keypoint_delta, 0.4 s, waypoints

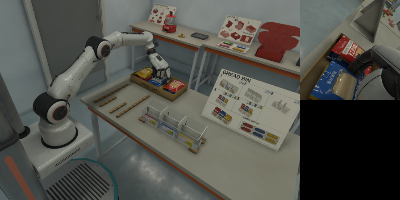R 119 664 1173, -1 100 0, 78 1 -62, 80, tips 21 15 177, 33 116 178, 9 117 178, -14 57 94, -30 55 85. Base. Camera 723, 4 59 81, 100 -7 0

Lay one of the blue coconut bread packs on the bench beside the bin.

R500500500535500472464499528t502531495i499483498m499483496r500500496l500501497 B500500500
